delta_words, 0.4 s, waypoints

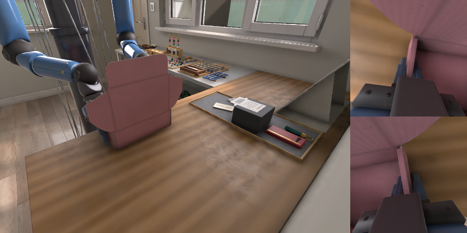R -229 377 474, 30 88 -37, -76 -2 -64, 24. L -52 367 612, 34 85 -41, -77 0 -64, 13. Base. Camera 1158, 0 53 85, 100 0 0

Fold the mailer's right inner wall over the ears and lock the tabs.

R right 1 up 6 near 2 tipnear 1 cw 1 tipright 2 L left 1 down 2 near 2 cw 1 close 13 B500500500
